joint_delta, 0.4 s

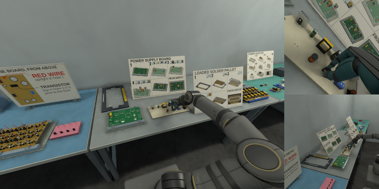R joints -72 -44 -88 108 -41 41 -7, 450 -213 28, 0 0 -100, 100 1 0, 1, tips 13 30 105, 13 50 106, 6 37 62. Torso joints 341. Base. Camera 23 135 529, 78 -21 -59, -26 -97 0

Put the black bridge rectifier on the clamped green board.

R502504513488508517498499t500506499i501494499m500500500 B500500500
